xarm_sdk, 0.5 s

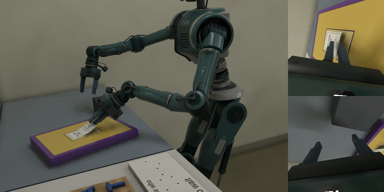R 617 -129 940, 27 27 -93, -69 72 1, 85. L 585 222 895, 82 3 -57, -54 -29 -79, 13. Base. Camera 483 1564 1385, -9 -95 -29, -99 12 -9
right.set_servo_cartesian([616.6, -128.6, 939.5, 179.2, 22.2, -136.7])
right.set_gripper_position(659)
left.set_servo_cartesian([584.6, 222.5, 895.5, -125.9, -12.8, -79.0])
left.set_gripper_position(102)
base.move(0.0, 0.0, 0.0)

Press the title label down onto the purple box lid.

right.set_servo_cartesian([616.6, -128.6, 939.4, 179.2, 22.2, -136.7])
left.set_servo_cartesian([609.7, 229.8, 915.6, -138.1, -15.8, -75.9])
